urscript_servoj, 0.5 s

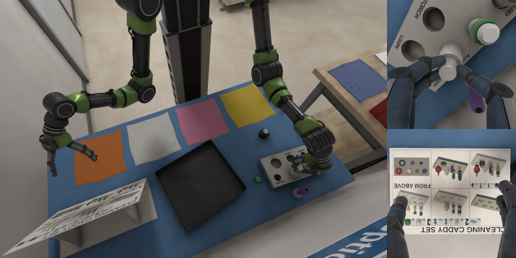R joints 64 12 117 9 -76 -145, 389 -656 1057, 55 0 -83, -8 100 -5, 126, tips 0 -75 146, 12 74 147, -12 74 147. L joints -3 34 65 -19 -68 -145, 719 211 918, -5 -5 -100, 87 49 -7, 13, tips 0 13 143, 12 -16 146, -12 -18 147. Torso joints 675. Base. Camera 765 -294 1738, -44 15 -88, 37 93 -3
servoj([1.1186, 0.2059, 2.0353, 0.1537, -1.3320, -2.5255]) # right
rq_move(0) # right
set_thumb([0.000, -0.075, 0.146]) # right
set_index([0.012, 0.074, 0.147]) # right
set_middle([-0.012, 0.074, 0.147]) # right
servoj([-0.0553, 0.6011, 1.1308, -0.3376, -1.1927, -2.5226]) # left
rq_move(228) # left
set_thumb([0.000, 0.013, 0.143]) # left
set_index([0.012, -0.016, 0.146]) # left
set_middle([-0.012, -0.018, 0.147]) # left
set_torso([0.675])
set_base([0.000, 0.000, 0.0000])

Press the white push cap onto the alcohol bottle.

servoj([1.1169, 0.2058, 2.0348, 0.1522, -1.3314, -2.5243]) # right
servoj([-0.0544, 0.6027, 1.1198, -0.3382, -1.1839, -2.5200]) # left
rq_move(253) # left
set_thumb([0.000, 0.015, 0.143]) # left
set_index([0.012, -0.017, 0.146]) # left
set_middle([-0.012, -0.019, 0.147]) # left
